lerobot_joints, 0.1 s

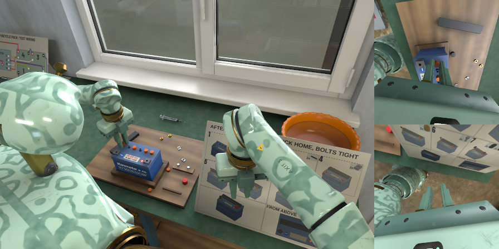R joints 129 64 -91 129 -112 123 -16, 401 -263 228, 0 -1 -100, 63 -77 1, 21. L joints 92 52 -70 130 -137 129 115, 417 203 130, 1 0 -100, 100 -10 1, 13. Torso joints 197. Base. Camera 56 -415 772, 57 49 -66, 60 -80 -8
{"right_j1.pos": 129.4, "right_j2.pos": 64.0, "right_j3.pos": -91.4, "right_j4.pos": 128.7, "right_j5.pos": -111.9, "right_j6.pos": 123.5, "right_j7.pos": -16.0, "right_grip.pos": 19, "left_j1.pos": 91.8, "left_j2.pos": 51.8, "left_j3.pos": -69.6, "left_j4.pos": 130.4, "left_j5.pos": -136.7, "left_j6.pos": 129.0, "left_j7.pos": 115.2, "left_grip.pos": 12, "t1.pos": 197.1, "forward.pos": 0.0, "left.pos": 0.0, "turn_left.pos": 0.0}

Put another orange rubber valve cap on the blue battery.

{"right_j1.pos": 129.4, "right_j2.pos": 64.0, "right_j3.pos": -91.4, "right_j4.pos": 128.7, "right_j5.pos": -111.9, "right_j6.pos": 123.5, "right_j7.pos": -16.0, "right_grip.pos": 19, "left_j1.pos": 91.9, "left_j2.pos": 51.7, "left_j3.pos": -69.6, "left_j4.pos": 130.3, "left_j5.pos": -136.6, "left_j6.pos": 129.1, "left_j7.pos": 115.1, "left_grip.pos": 18, "t1.pos": 197.1, "forward.pos": 0.1, "left.pos": 0.3, "turn_left.pos": 0.0}
